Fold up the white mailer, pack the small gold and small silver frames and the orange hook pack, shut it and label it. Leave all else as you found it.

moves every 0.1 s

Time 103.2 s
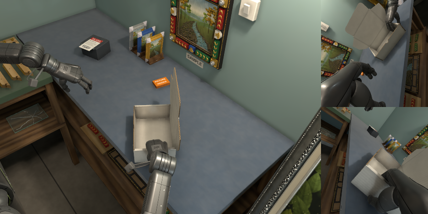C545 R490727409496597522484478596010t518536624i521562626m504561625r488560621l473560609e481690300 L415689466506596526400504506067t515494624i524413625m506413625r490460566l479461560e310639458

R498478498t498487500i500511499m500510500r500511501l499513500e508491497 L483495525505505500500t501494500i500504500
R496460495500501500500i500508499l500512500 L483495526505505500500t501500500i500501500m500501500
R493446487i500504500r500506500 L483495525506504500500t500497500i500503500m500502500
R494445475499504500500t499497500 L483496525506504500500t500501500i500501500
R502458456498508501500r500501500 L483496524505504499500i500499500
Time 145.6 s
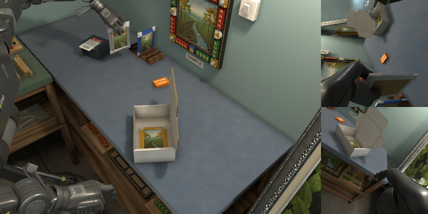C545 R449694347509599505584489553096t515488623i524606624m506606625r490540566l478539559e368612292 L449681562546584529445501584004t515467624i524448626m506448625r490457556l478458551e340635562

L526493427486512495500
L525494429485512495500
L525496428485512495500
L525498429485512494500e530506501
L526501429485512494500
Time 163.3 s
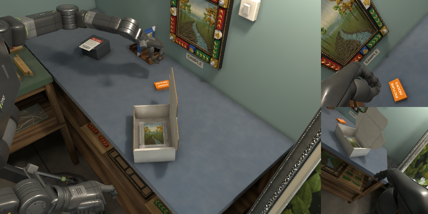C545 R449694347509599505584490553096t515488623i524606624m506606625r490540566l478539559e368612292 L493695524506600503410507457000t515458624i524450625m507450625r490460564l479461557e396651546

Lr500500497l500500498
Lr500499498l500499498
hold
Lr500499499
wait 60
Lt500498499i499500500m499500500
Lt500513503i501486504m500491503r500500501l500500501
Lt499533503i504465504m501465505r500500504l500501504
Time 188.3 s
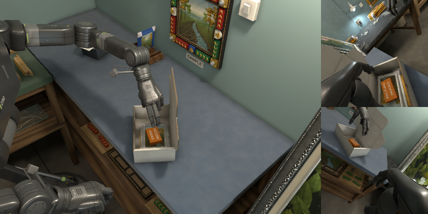C545 R449694348509599506584489553056t515511625i524582626m506583625r490540566l479539559e369613291 L486696441509599493457510590096t515513623i524394624m506393626r490459566l479461560e418657520

R520473556502505495500 L491490521486477485500
R524469559502507495500 L492493518486478486500
R524469557502507495500e555599514 L493494516487479486500
R524470557502507495500e568588532 L492495516487479486500
R523469562501506494500e579568549 L492494518487478486500
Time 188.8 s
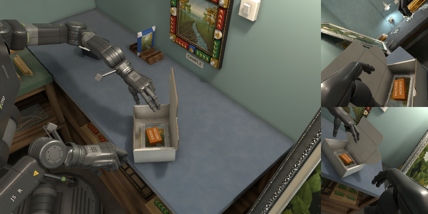C545 R459682371516598508588482544056t515511625i524582626m506583625r490540566l479539559e389652294 L484692448535592481436538567096t515513623i524394624m506393626r490459566l479461560e402666535

R523469565501507495500e581551560 L492494520486477485500
R523467567501507494500 L493493520486476484500
R523467566502507494500e570509570 L493494519486475484500
R523468565502506494500e561496569 L493494518486475485500
R523468565502506495500e553488570 L493495519486475485500
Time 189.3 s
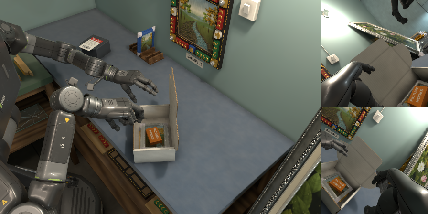C545 R473666404527596508590472533056t515511625i524582626m506583625r490540566l479539559e424665325 L481688457566573481431568525096t515513623i524394624m506393626r490459566l479461560e383691531

R524469565502506495500e544485572 L496499522488476485500
R526471566502507494500e535482572 L505510529491481488500
R528476565502507494500e526482569 L516522531494488492500
R532482565502507494500e519482566 L527527521
R536487563502506494500 L530525505499498499500
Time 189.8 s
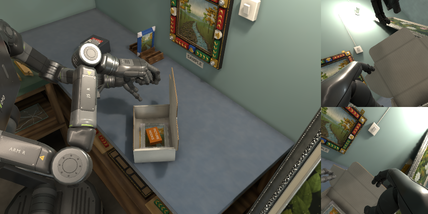C545 R487654435535593507591464522056t515511625i524582626m506583625r490540566l479539559e441657358 L486694470580559490441581497096t515513623i524394624m506393626r490459566l479461560e370706517

R541492558502506494500 L522520497
R542498548502505495500 L510515497
R542508530 L501510499
R538518514501501500500
R524530501501500503500 Lt501505498
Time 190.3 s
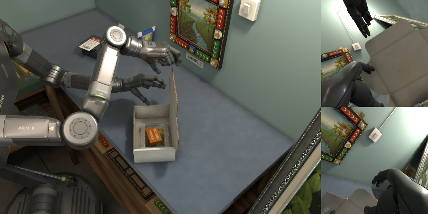C545 R505654456541591505590459515056t515511625i524582626m506583625r490540566l479539559e442652380 L491699470580559490441581496096t515507625i524394624m506393626r490459566l479461560e373707513

R506534498501499504500e497515495 Lt501508498
R489526496e498515490 Lt501509497
R478513496 Lt501510497
R473506497500500499500 Lt501510497
R473504497 Lt501511496
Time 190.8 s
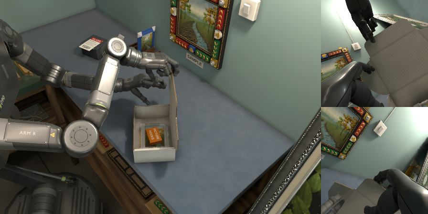C545 R501664455538592506591461515056t515511625i524583626m506583625r490540566l479539559e441658377 L491698470580559491440580497096t515507625i524394624m506393626r490459566l479461560e373707514

R473504497500500499500 Lt501512496
R473504497 Lt501513495
R473504497 Lt501514495
R474505498500500502500
R476508498499500506500e499503501 Lt501515495
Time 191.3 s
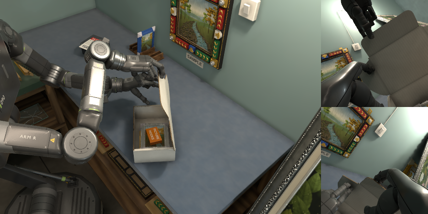C545 R489666454540592506590460515059t515511625i524586626m506585626r490540566l479539559e440663375 L491698470581558491441581497096t515508624i524395624m506395626r490459566l479461560e372707513

R478512498498500511500i500494500 Lt502516494
R482517499498500514500m500495500 Lt502517494
R486522499498500514500i500492500 Lt502518493
R492526499498499511500i499491499m500494499 Lt502518493i500498499m500497499
R497528499498499507500m500493499 Lt502519493i500497499
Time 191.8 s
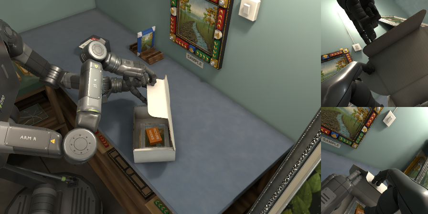C545 R480674454523597504596477515059t515511625i524583625m506586626r490540566l479539559e439665376 L491698470581557491442582497096t515508624i524396625m506396626r490459566l479461560e372708512

R502530500499500501500i499495499m500492499 Lt502519492m500496499
R506530500501500494500i500499500 Lt502519492
R510529500502500488500i500503501m500495500 Lt502520492m500496499
R511526499503500486500i501504501m500498500
R508517499502500490500m500500501e496509490 Lt502520491i500501500
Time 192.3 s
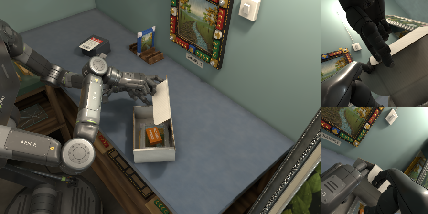C545 R482686454534594505593466515054t515511625i523581625m506578625r490540566l479539559e436673372 L492698470581558491441581497096t515510623i524393624m506392625r490459566l479461560e373707513

R504506499i500502500m500504501 Lm500499500
R497490499500500502500i500501500 L500509498m500502501
R492477499499500504500i500501500m500503500 Lt502520491
R491468499m500502500
R493466499500500502500 Lm500501500
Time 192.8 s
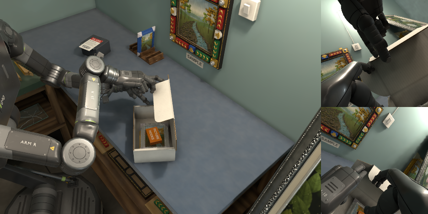C545 R480680454535594505592465515057t515511625i524584625m506582625r490540566l479539559e437671373 L492698470581558491441581497096t515511623i524394624m506393625r490459566l479461560e373707513

R499466499i500499500
R503467500e508480506 Lt503521490
R504479500
hold
hold
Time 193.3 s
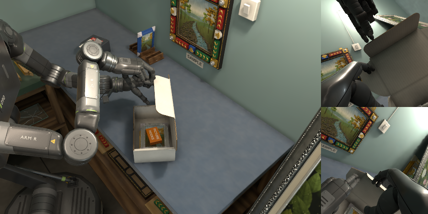C545 R480669454534594506593466515057t515511625i524583625m506583625r490540566l479539559e439664375 L492698470581558491441581497096t515511623i524394624m506394625r490459566l479461560e373707513

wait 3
R501500499
hold
hold
Lt503520491
Lt503519491
Lt502514494i500501501m500501500
R495495487 L496507505496500505500t501497500i500511501m500506500
